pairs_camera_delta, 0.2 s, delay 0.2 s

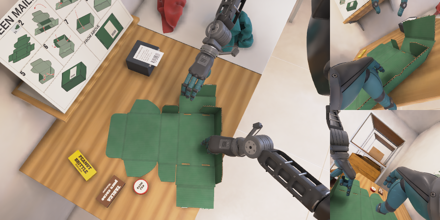R 107 -63 1058, -25 79 56, -43 43 -80, 59, tips 16 10 125, 21 84 126, 4 83 126, -12 84 122. L 195 143 1124, 0 34 94, 97 24 -8, 64, tips 14 8 124, 18 -100 126, 6 -42 78, -10 -39 69. Base. Camera 1138, -4 -42 -91

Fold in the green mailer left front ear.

R: position x=+0 y=+0 z=+0 grip=-5 thumb thumb_x=-1 thumb_y=+4 thumb_z=+0 index index_x=+0 index_y=-5 index_z=+0 middle middle_x=+0 middle_y=-5 middle_z=+0 ring ring_x=+0 ring_y=-6 ring_z=+0 | L: position x=+0 y=-1 z=-2 grip=-2 thumb thumb_x=+1 thumb_y=-6 thumb_z=+0 index index_x=-3 index_y=+2 index_z=+0 middle middle_x=+0 middle_y=-2 middle_z=-4 ring ring_x=+0 ring_y=-1 ring_z=-2 | base forward=+0 left=+0 turn_left=+0.0
